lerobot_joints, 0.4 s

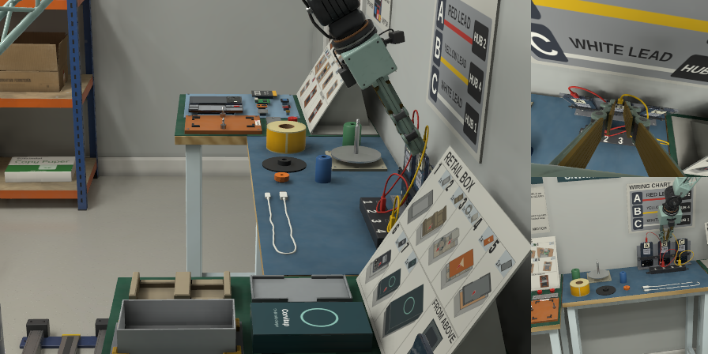R joints -38 46 93 126 -25 -95, 877 509 196, 53 -1 -84, -1 -100 1, 22. Torso joints 156. Camera 446 -1164 738, 7 93 -35, 100 -7 2
{"j1.pos": -37.6, "j2.pos": 45.8, "j3.pos": 92.8, "j4.pos": 126.2, "j5.pos": -24.8, "j6.pos": -95.4, "grip.pos": 12, "t1.pos": 155.9}

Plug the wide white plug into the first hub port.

{"j1.pos": -37.7, "j2.pos": 45.8, "j3.pos": 93.0, "j4.pos": 125.3, "j5.pos": -24.8, "j6.pos": -94.4, "grip.pos": 15, "t1.pos": 155.9}
